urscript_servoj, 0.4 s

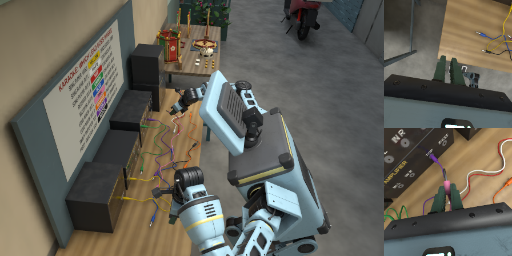R joints 149 84 -114 113 60 -72 65, 532 -524 914, 53 -30 -79, -51 -86 -2, 12. L joints 145 70 -73 124 107 -109 58, 405 326 1058, 24 0 -97, 1 -100 0, 12. Torso joints 320. Base. Camera 313 960 1934, 5 -80 -60, -99 -10 4
servoj([2.6077, 1.4720, -1.9867, 1.9776, 1.0513, -1.2635, 1.1282]) # right
rq_move(227) # right
servoj([2.5321, 1.2147, -1.2796, 2.1617, 1.8674, -1.8956, 1.0089]) # left
rq_move(228) # left
set_torso([0.320])
set_base([0.000, 0.000, 0.0000])

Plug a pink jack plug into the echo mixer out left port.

servoj([2.5841, 1.5426, -1.9109, 1.6660, 1.2940, -1.0710, 0.5098]) # right
rq_move(254) # right
set_base([0.000, 0.000, -0.0004])
